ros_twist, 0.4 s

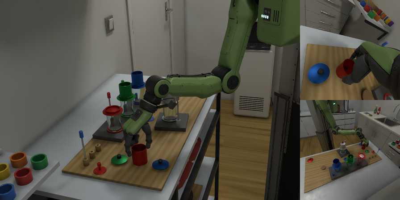R 564 -123 64, -1 0 -100, 100 10 -1, 38, tips 15 10 124, 15 84 125, 6 43 74, -10 40 66. Base. Camera 959 793 709, -40 -81 -42, -88 47 -6

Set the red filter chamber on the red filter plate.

twist: {linear: {x: 0.000, y: 0.000, z: -0.002}, angular: {x: 0.00, y: 0.00, z: 0.00}}
gripper: {position: 0.032}
thumb: {thumb_x: 0.001, thumb_y: 0.014, thumb_z: 0.000}
index: {index_x: 0.000, index_y: -0.011, index_z: 0.000}
middle: {middle_x: 0.000, middle_y: 0.000, middle_z: 0.000}
ring: {ring_x: 0.000, ring_y: 0.000, ring_z: 0.000}
cmd_vel: {linear: {x: 0.000, y: 0.000}, angular: {z: 0.000}}
